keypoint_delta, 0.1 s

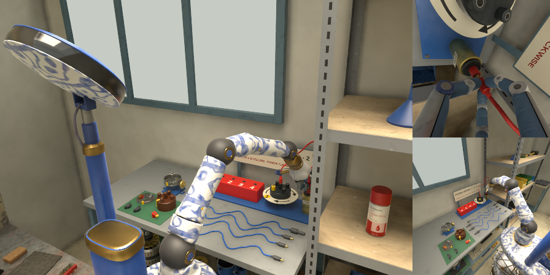R 403 724 1277, 46 81 37, 58 -59 57, 10, tips 0 -8 143, 11 9 145, -13 10 145. Base. Camera 879, -2 36 93, 100 5 0

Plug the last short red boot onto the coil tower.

R500516502494505493502500501t500518488i471480477m530481477 B500500500
